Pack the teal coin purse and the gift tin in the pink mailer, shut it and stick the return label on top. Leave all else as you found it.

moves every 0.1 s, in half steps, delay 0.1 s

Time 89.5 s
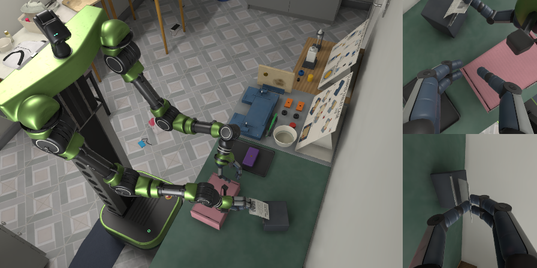C554 R521842401595531495531405499000t500494643i512506646m488506646e385811418 L508841433531586459409514461026t500522645i512479647m488479647e432809503

R378490569499534498500
R376496571499534498500 L496498499502500499500
R376498571499534498500t500511495i500488495m500489495
R380500570499534498500
R389500565499532498500 L497500499
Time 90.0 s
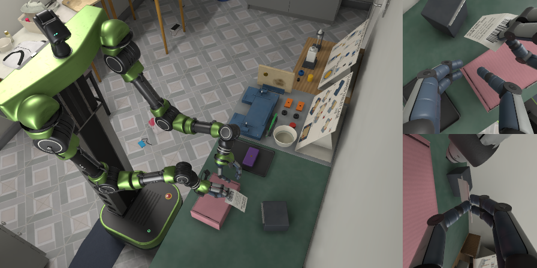C554 R495840414591531473530405491000t500494644i512506646m488506646e362818425 L508841433531586459409514461026t500522645i512479647m488479647e432809503

R410500553499526498500
R435498539499518498500
R463500523500510500500
R484500510
R495500504500502500500
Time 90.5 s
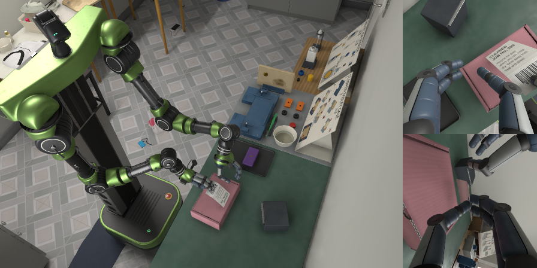C554 R480840423586531459528405487000t500494644i512506646m488506646e353819425 L508841433531586459409514461026t500522645i512479647m488479647e432809503

hold
hold
R498514501501500502500 L489502487503504501500
R496530501503500503500 L480508471506506504500
R494542502504500507500 L468518450508508506500
